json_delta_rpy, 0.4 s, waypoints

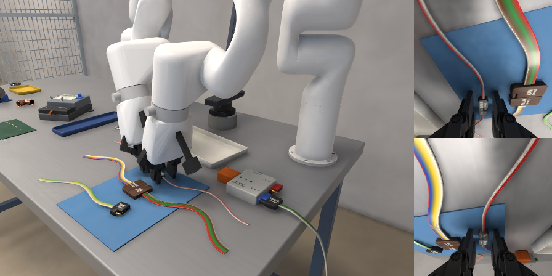R 377 37 32, 11 38 -92, -96 28 0, 34. L 391 91 31, -7 -23 -97, 96 -28 0, 33. Camera 809 504 356, -75 -53 -39, -58 82 0

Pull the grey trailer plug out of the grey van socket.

{"right": {"position": {"x": 0.0, "y": -0.2, "z": -0.3}, "grip": 0.01}, "left": {"position": {"x": -0.1, "y": -0.1, "z": 0.1}, "grip": 0.00}}
